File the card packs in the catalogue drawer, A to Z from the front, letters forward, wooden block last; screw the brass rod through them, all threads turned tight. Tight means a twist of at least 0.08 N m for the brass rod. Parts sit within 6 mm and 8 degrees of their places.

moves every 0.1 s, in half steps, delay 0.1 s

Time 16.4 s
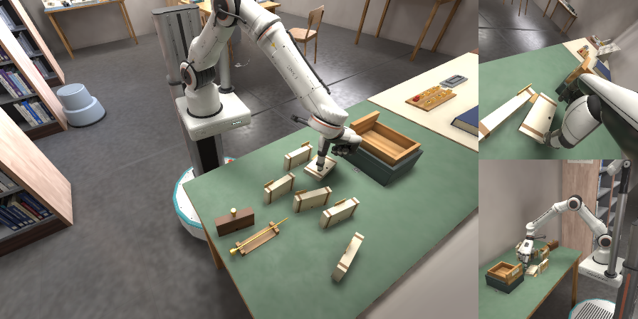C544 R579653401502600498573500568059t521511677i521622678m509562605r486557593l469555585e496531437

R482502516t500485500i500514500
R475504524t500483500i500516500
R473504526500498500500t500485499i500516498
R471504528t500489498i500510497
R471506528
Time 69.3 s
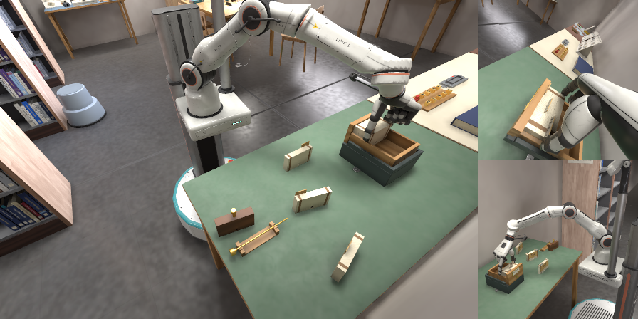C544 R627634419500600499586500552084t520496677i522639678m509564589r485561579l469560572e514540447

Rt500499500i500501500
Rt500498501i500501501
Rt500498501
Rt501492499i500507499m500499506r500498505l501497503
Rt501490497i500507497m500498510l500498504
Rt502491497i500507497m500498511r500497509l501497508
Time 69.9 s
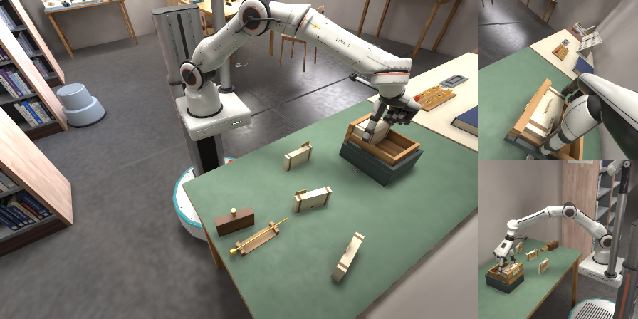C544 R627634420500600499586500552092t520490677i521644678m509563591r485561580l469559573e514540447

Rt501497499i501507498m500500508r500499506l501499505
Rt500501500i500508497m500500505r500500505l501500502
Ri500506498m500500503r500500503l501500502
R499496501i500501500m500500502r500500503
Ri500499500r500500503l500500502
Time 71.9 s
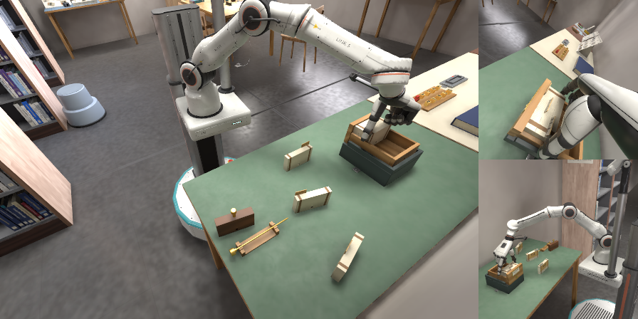C544 R627634420500600499586500552099t521484675i522648676m509562605r486557594l470555584e514540447

R497462500
R499442501
R499434501
R497430500
R494430500
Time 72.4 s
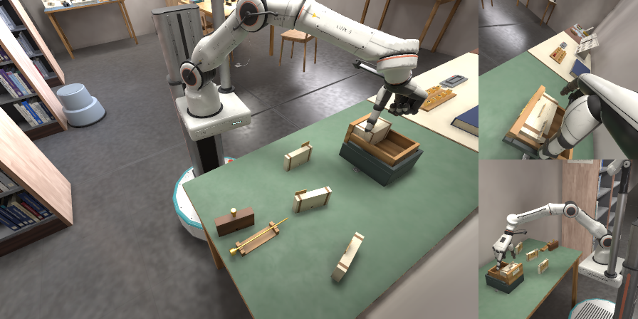C544 R627619420500600499586500552099t521484675i522648676m509562605r486557594l470555584e512537448

R486430501
R473434500
R445462495
R418496492
R405522491
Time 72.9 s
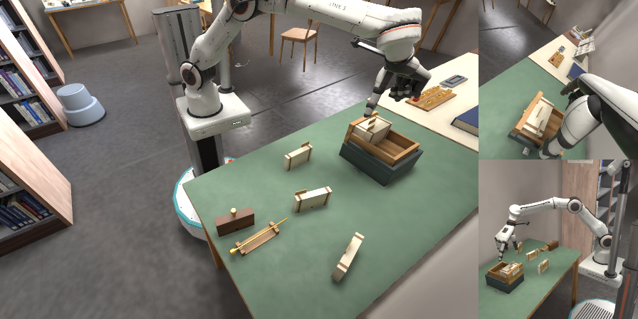C544 R618608419500600499586500552099t521484675i522648676m509562605r486557594l470555584e506531450

R405534491
R403540492501500501500
R405538491
R402540491500502503500
R402540491
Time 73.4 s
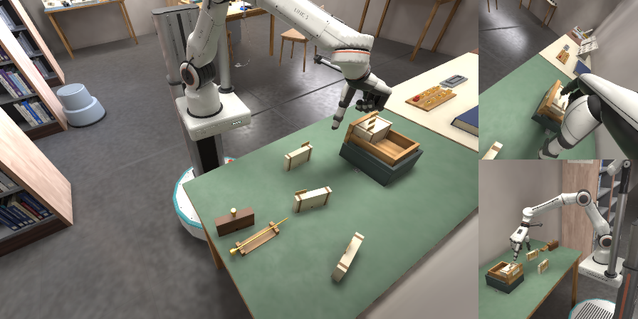C544 R593617416501600499586499551099t521484675i522648676m509562605r486557594l470555584e490519453

R405540491
R408540491
R405540491501500501500
R405538491
R415538492
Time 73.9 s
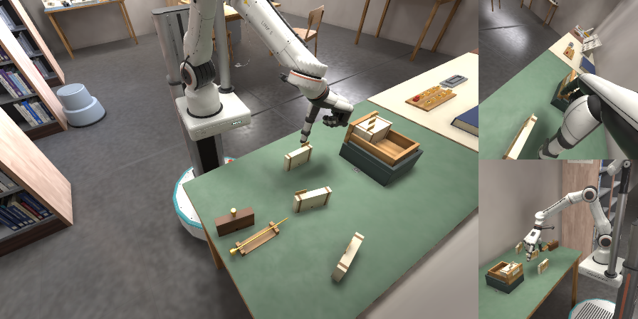C544 R567629413502600500586499550099t521484675i522648676m509562605r486557594l470555584e479514456

R429536494
R457532496
R480528498
R494522500
R499514501499502501500
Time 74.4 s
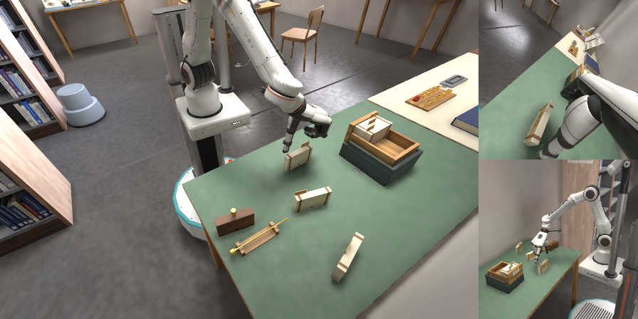C544 R555638412501600500586499550099t521484675i522648676m509562605r486557594l470555584e475513455

hold
hold
R497498500
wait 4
R500498500
hold
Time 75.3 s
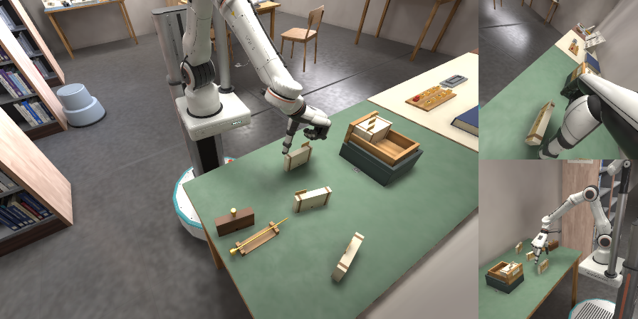C544 R555640412500600499587500550099t521484675i522648676m509562605r486557594l470555584e475513455

hold
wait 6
R493510502
R489524500500498500500
R487536502
R490542502
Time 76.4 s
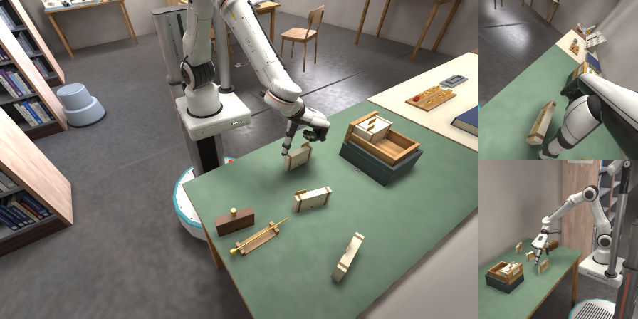C544 R554642412500600499587500550099t521484675i522648676m509562605r486557594l470555584e476514453

R493542502
R496534502t500509502i500490502
R496522502t500512502i500488502
R497514500i500490501
Rt500506500i500498500
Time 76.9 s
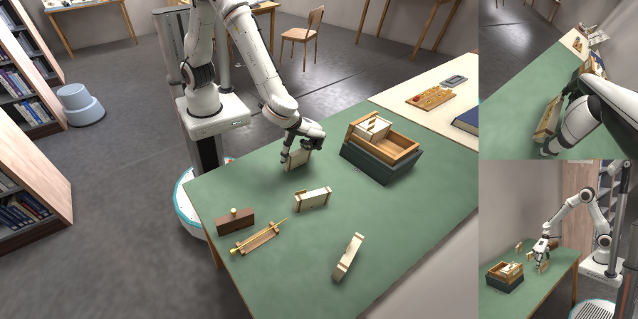C544 R553653412500600500586500550085t521494677i522638678m509562605r486557594l470555584e480517448

Rt500503501i500495501
Rt500509502i500488502m500500497r500501497l500501497
Rt500516503i500482503m500499495r500500496l501501496
Rt500517502i500482502r500500496
Rt500517502i500482502m500500495r500500496l501501496
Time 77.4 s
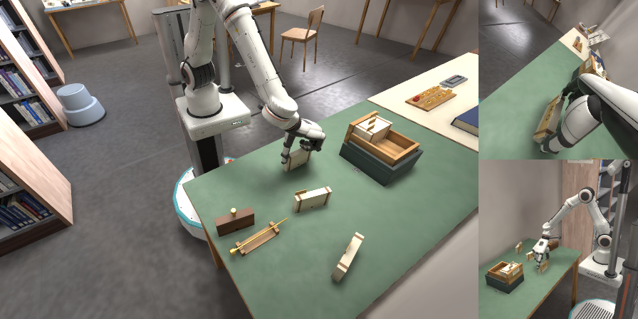C544 R553653412500600499586500550083t522495677i522636678m509561602r486557591l470556582e480517448

R499500501m500500495r500500496
Rm500500496r500501496l501501497
Rm500500496r500501496l500501497
Rm500500496r500501496l500501497
R497496500
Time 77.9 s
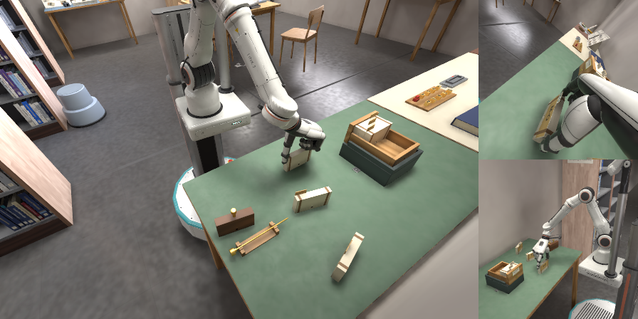C544 R553653412500600499586500550082t521496677i521636678m509561595r486558585l470558576e480517448

R497482500m500501497r500501497l500501497
R497462500
R499442501m500502498r499502498
R499430501
R499428501
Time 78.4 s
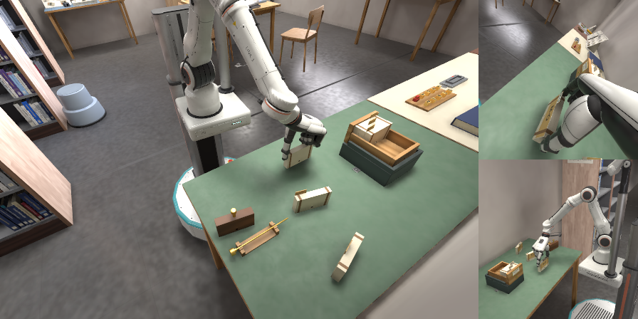C544 R553646412501600499586500550082t521496677i521636678m509563590r486559581l469559573e477514452

R497428500m500501499r500502499
R497428500
R500426500
R507426501
R518428501
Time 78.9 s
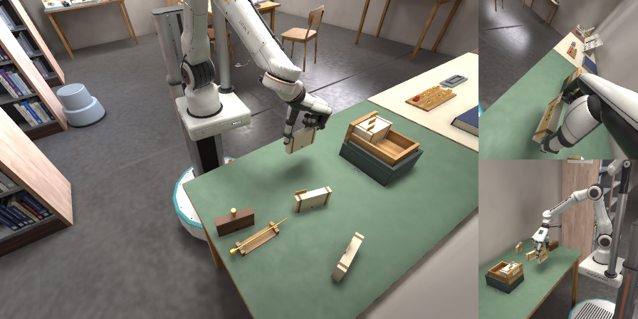C544 R553626412501600499586500550083t521496677i521636678m509564589r486561580l469559572e470510461

R544434500
R567448502
R588466502
R599480502500498500500
R603486503
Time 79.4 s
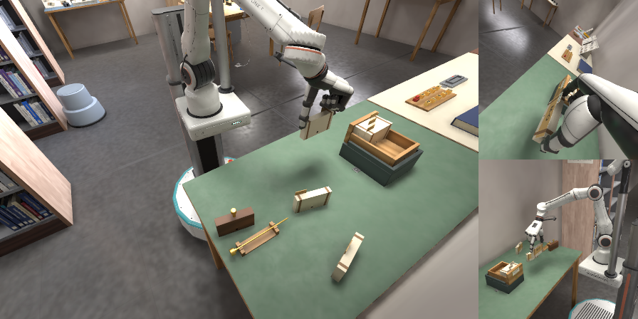C544 R567611413500600499586501550083t521496677i521636678m509564589r486561580l469559572e473511460

R605486502
R602484502500500497500
R601484503
R602484502
R602484502
